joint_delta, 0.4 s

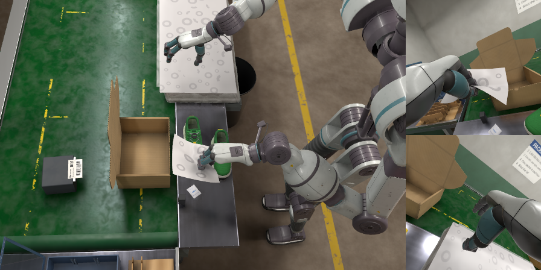R joints 40 69 -52 124 22 -57 64, 605 -320 226, 22 0 -98, 98 0 22, 92, tips 22 2 153, 30 114 155, 6 114 154. L joints -1 12 -15 135 -18 -60 36, 549 142 238, 54 -7 -84, -83 -20 -52, 0, tips 21 -50 154, 31 -65 156, 6 -62 155. Torso joints 565. Base. Camera 692 777 1480, -10 -51 -85, -100 5 8

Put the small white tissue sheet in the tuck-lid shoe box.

R499500499499501502500501t500500500i500500500m500501500 L670500419403530358610500t502482493i499513495m500506497 B500500500
